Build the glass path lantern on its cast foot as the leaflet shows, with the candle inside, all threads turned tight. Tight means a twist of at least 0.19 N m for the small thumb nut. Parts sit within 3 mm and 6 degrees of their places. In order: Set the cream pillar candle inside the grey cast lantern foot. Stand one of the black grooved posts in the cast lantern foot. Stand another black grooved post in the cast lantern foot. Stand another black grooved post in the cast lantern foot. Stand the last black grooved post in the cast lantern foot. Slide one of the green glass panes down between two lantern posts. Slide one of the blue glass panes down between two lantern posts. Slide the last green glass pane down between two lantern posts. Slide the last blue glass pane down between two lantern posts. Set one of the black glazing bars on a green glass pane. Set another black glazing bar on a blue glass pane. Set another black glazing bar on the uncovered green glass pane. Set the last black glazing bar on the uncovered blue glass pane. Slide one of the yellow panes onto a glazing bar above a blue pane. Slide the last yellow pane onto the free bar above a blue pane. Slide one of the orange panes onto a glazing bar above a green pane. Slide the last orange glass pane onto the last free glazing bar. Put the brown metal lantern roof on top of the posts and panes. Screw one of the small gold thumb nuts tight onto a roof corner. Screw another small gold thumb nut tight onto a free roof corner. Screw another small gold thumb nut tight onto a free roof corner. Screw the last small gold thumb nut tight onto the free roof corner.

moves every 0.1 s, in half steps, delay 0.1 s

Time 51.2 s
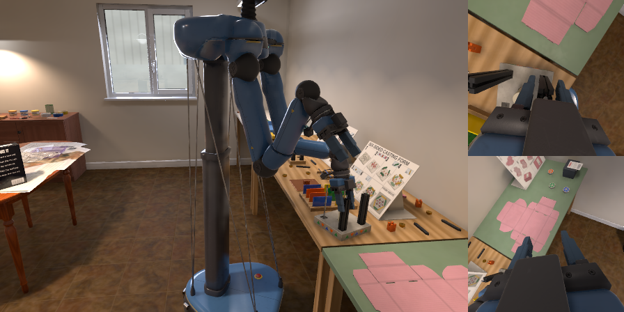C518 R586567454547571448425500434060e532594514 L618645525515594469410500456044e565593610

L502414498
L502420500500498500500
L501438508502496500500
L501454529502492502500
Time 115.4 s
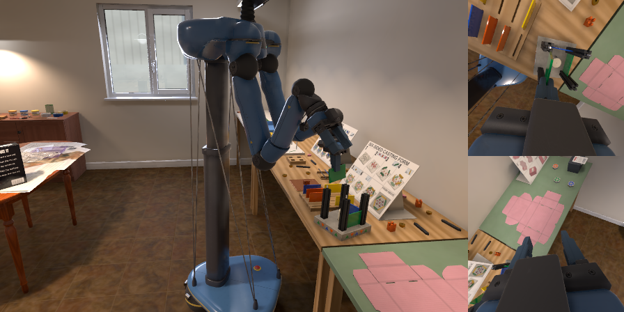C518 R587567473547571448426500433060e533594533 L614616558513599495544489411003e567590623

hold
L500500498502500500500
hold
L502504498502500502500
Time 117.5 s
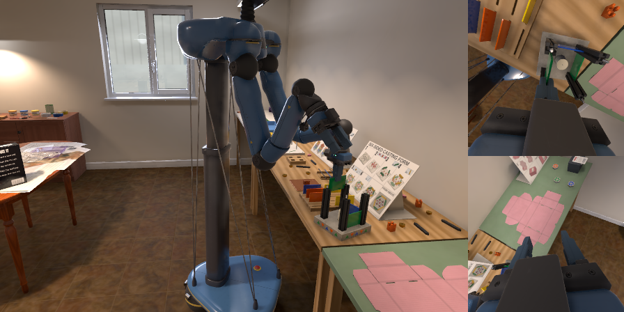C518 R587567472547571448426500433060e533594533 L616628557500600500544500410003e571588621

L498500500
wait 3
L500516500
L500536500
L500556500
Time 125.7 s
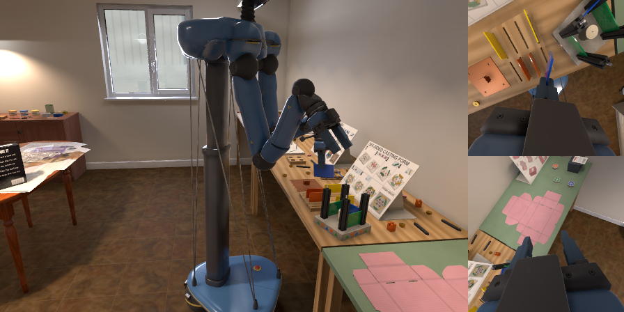C518 R587567473547571448426500433060e533594533 L608624586510599491450497413003e555599647

L505456387495536495500
L505460387499538496500
L504464391504540499500
L502474403508538501500
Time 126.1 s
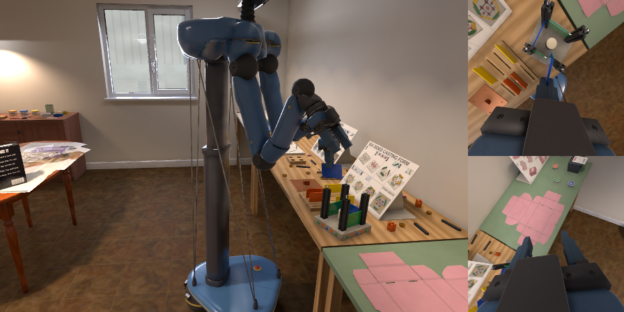C518 R587567473547571448426500433060e533594533 L609614561511598485427498432003e564593629

L501488419510534504500
L501506447509526506500
L500520474507518505500
L499528492
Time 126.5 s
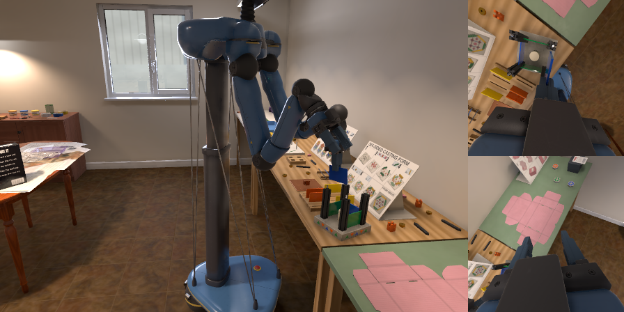C518 R587567472547571448426500433060e533594533 L609611543505599491412500453003e570584613

L500526500500502500500
L499516504
hold
L500500500
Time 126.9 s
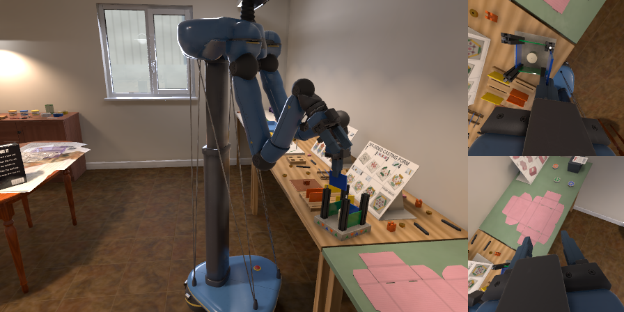C518 R587567473547571448426500433060e533594533 L609617542504600492410500456003e570583613

hold
hold
hold
hold
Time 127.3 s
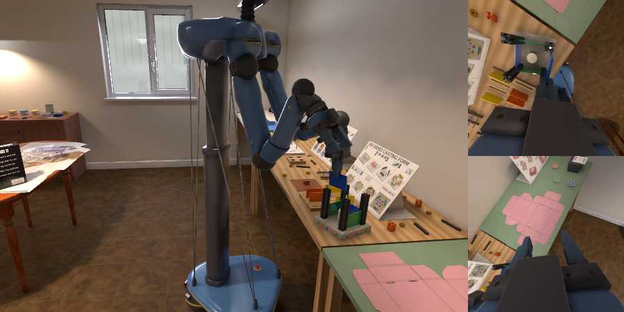C518 R587567472547571448426500433060e533594533 L609617542504600492410500456003e570583613

L498508500
L498520500502500500500
L500524502
L500522502
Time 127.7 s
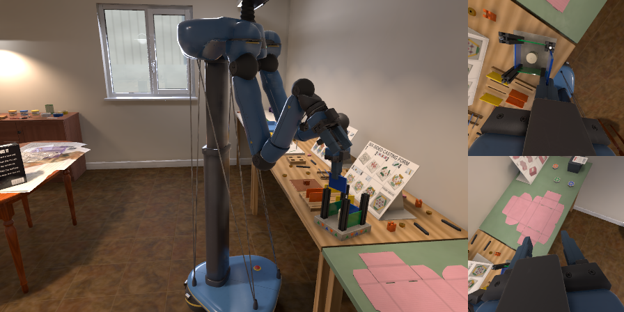C518 R587567473547571448426500433060e533594533 L609620542504600493410500456003e570584613

L500520502
L498518502
L497512504
L500506502502500500500
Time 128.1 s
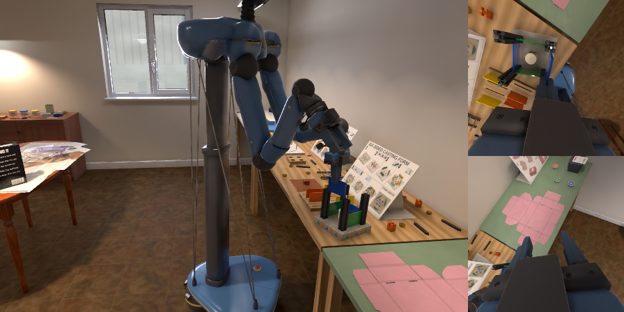C518 R587567472547571448426500433060e533594533 L609624542504600493410500456003e569584614

L500504498506500503500
L501506496509500506500
L503512496510500504500
L503514496508500503500
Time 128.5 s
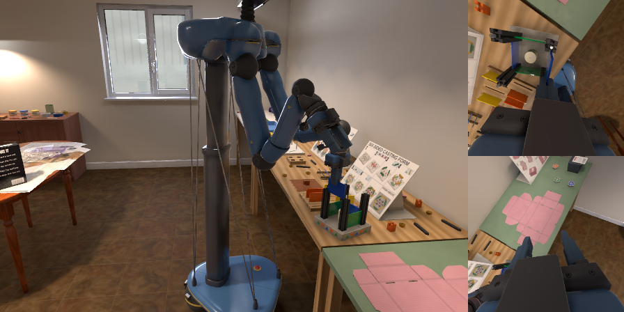C518 R587567473547571448426500433060e533594533 L609626542501600498410500456003e571583612

L500510498
hold
hold
hold
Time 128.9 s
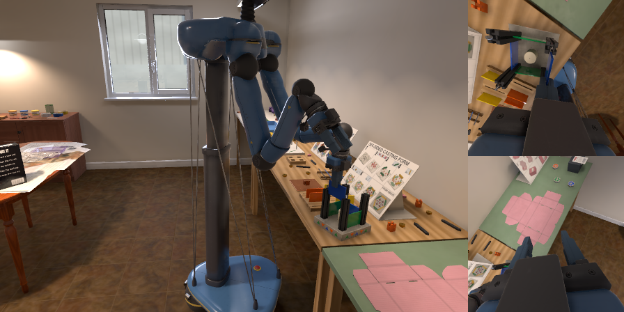C518 R587567472547571448426500433060e533594533 L610628541500600500410500456003e571581610

hold
L500516500
L500536500
L500556500
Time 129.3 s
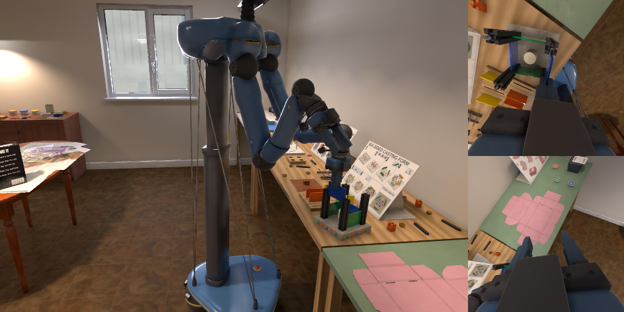C518 R587567472547571448426500433060e533594533 L610631541500600501410500456003e571581610

L500572500
L500582502
L500580502
L498568500
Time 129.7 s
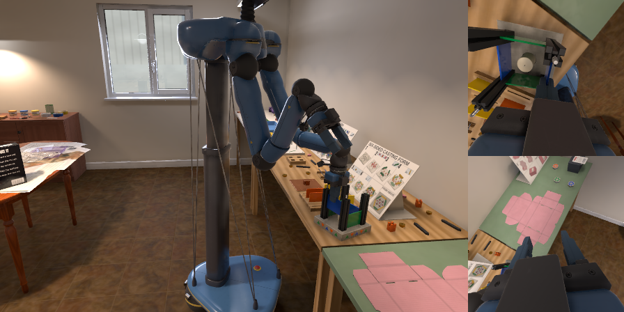C518 R587567473547571448426500433060e533594533 L610647541500600501410500456003e571582611

L498554500
L500536500
L500522500
hold
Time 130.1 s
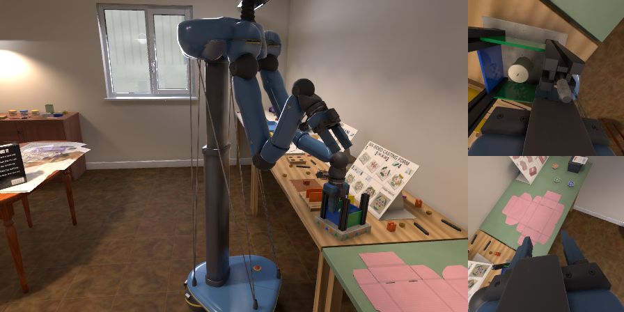C518 R587567472547571448426500433060e533594533 L610658541500600500410500456003e572580609

hold
L500502502500500500523
hold
hold
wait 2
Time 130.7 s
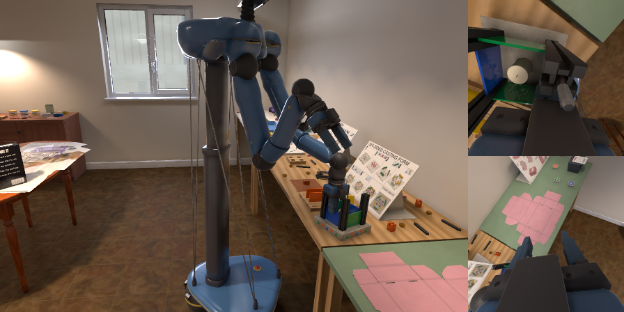C518 R587567473547571448426500433060e533594533 L610659541500600500410500456003e572580609

hold
hold
hold
L500482500
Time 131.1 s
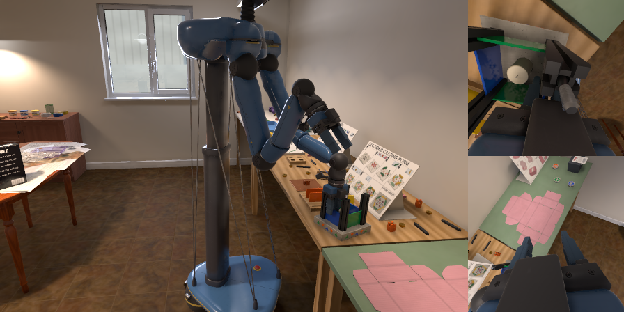C518 R587567473547571448426500433060e533594533 L610659541500600500410500456026e572580609

L500460500
L500432500
L500410500
L500400500
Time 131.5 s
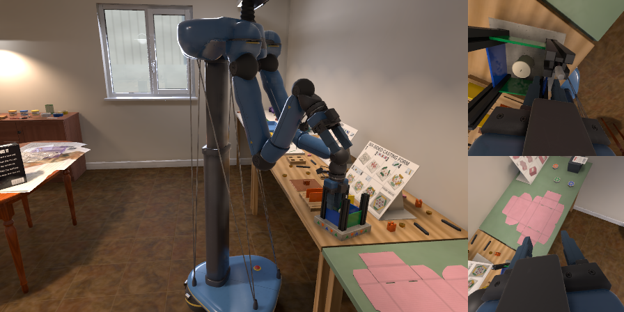C518 R587567472547571448426500433060e533594533 L610650541500600500410500456026e571582611

L498404502
L499426504502498500500
L502450512502496500500
L506466537500492500500
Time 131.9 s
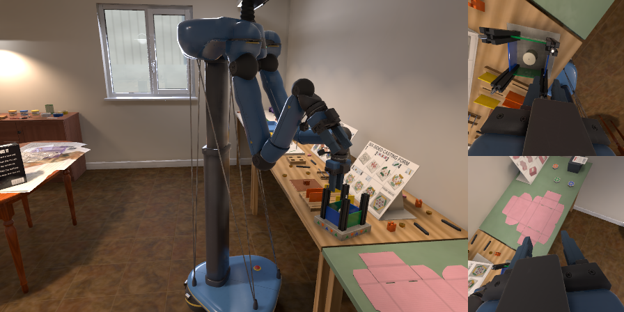C518 R587567473547571448426500433060e533594533 L609632541500600500410500456026e571582611

L507480566500488500506
L511494593500486500500
L516504612498484500500
L517512618496484497500
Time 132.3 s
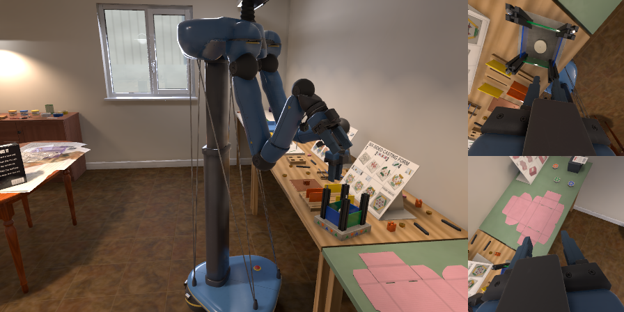C518 R587567472547571448426500433060e533594533 L611625555500600500414500448026e569588620

L515518618497484495500
L515520618498484498500
L515520618500484500500
L515522618502486500500
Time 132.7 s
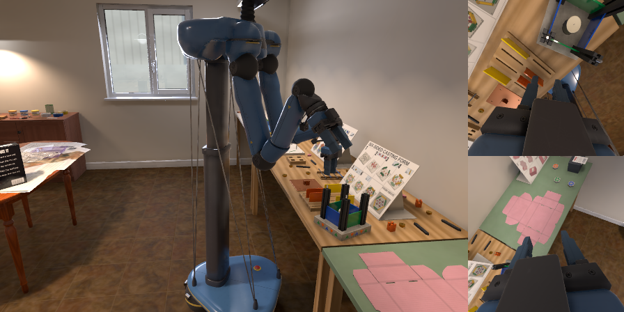C518 R587567473547571448426500433060e533594533 L614628578503600497421500439032e563596639

L512522620504486501500
L512522620504484503500
L510522619504484503500
L510522619504486503500
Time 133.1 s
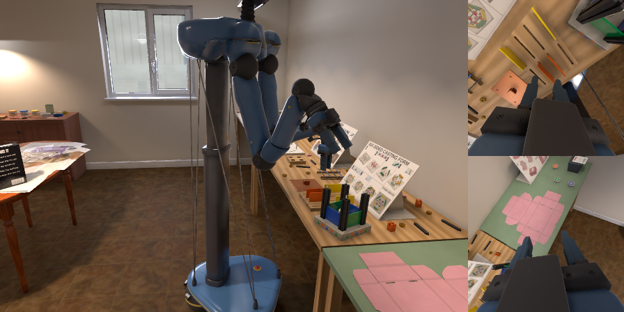C518 R587567472547571448426500433060e533594533 L618633608502600498429500429032e554599652

L510522619504486503500
L508522619502486500500
L506522621502486500500
L506522621502484500500
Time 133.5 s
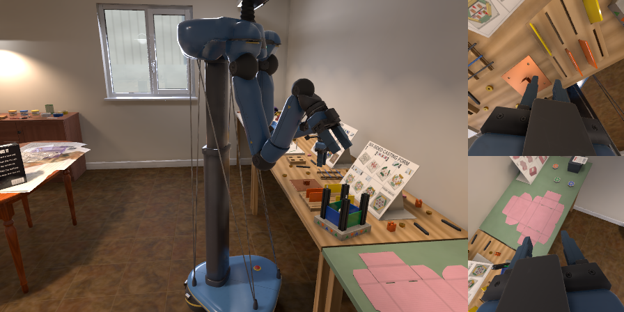C518 R587567473547571448426500433060e533594533 L620638635500600499438499422032e546600658

L506522621502484500500
L506522621502486500500
L504522620502486498500
L504522620502484498500
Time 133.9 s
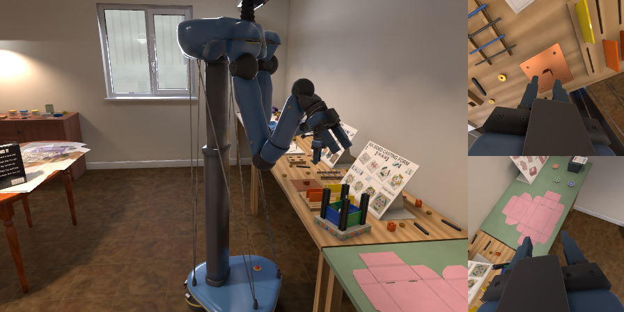C518 R587567473547571448426500433060e533594533 L621643661499600499447499415032e543600659

L502522620502484500500
L502520620502486500500
L502520622502486500500
L500522622502484500500
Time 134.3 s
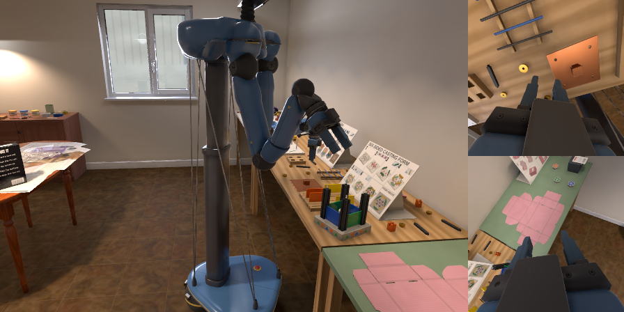C518 R587567472547571448426500433060e533594533 L621647688500600499457499410032e547600660

L500524622502484500500
L502526620502486500500
L502530618502486498500
L500536609502484498500
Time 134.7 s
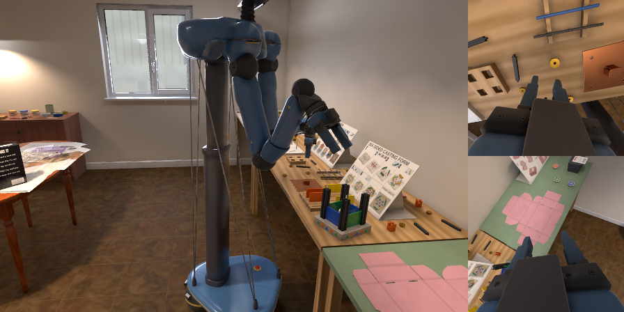C518 R587567473547571448426500433060e533594533 L621652714499600499468499405032e557599667

L500540595502484500500
L501542565502490500500
L501542533502494500500
L500538512
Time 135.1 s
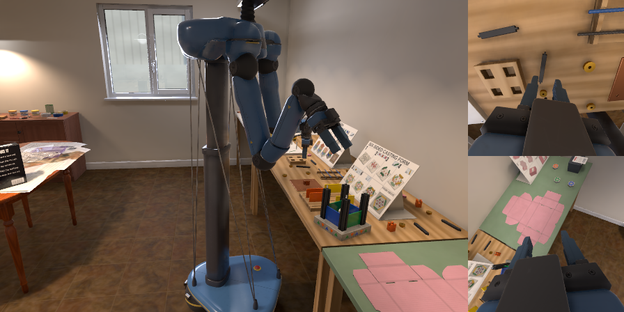C518 R587567473547571448426500433060e533594533 L621661734500600500478500402032e564596678

L501530504
L500516500
hold
L500500500
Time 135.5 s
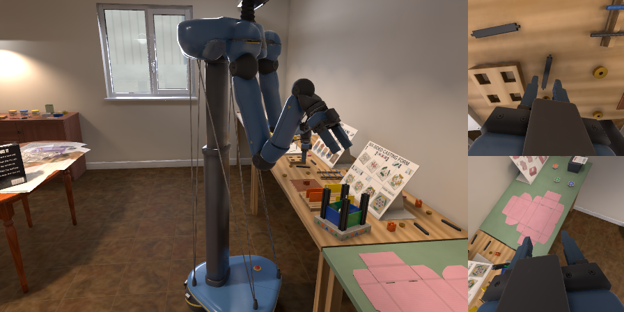C518 R587567472547571448426500433060e533594533 L621668736500600500480500402032e565595680

hold
hold
L502512498
L502524498
L502536500
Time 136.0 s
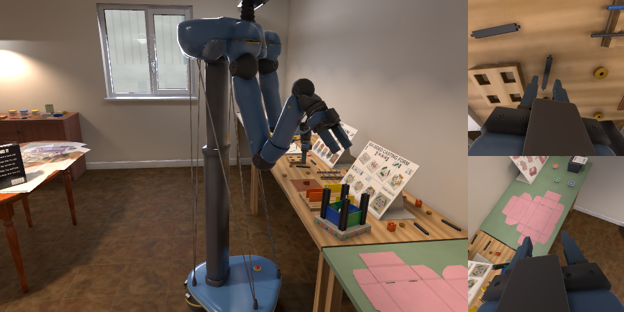C518 R587567473547571448426500433060e533594533 L621669735500600500480500402032e566595680

L500542500
L500536500
L500522500
L500510500
